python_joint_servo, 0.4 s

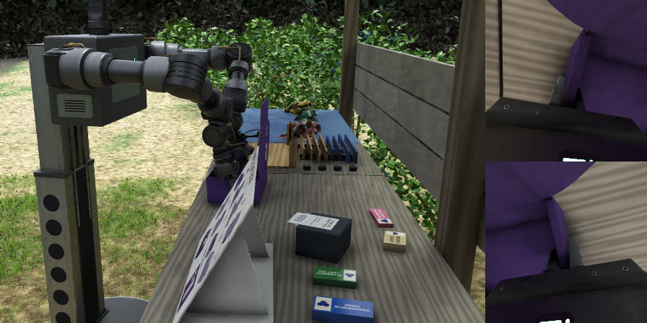R joints 91 11 -120 101 -58 -24 -7, 539 -95 35, 34 4 -94, 8 -100 -1, 12. L joints 91 17 -124 105 -56 -24 0, 521 149 20, 30 0 -95, 7 -100 2, 9. Torso joints 786. Base. Camera 862 -1569 562, -20 94 -27, 98 21 1
right.servo_j([1.590, 0.199, -2.091, 1.765, -1.009, -0.423, -0.123])
right.gripper.move(0.012)
left.servo_j([1.595, 0.291, -2.157, 1.835, -0.984, -0.421, 0.001])
left.gripper.move(0.009)
torso.move(0.786)
base.move(0.000, 0.000, 0.000)

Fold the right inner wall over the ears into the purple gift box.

right.servo_j([1.592, 0.176, -2.084, 1.714, -1.020, -0.394, -0.135])
right.gripper.move(0.000)
left.servo_j([1.579, 0.287, -2.179, 1.842, -0.983, -0.493, 0.008])
left.gripper.move(0.000)
base.move(0.000, 0.000, -0.001)
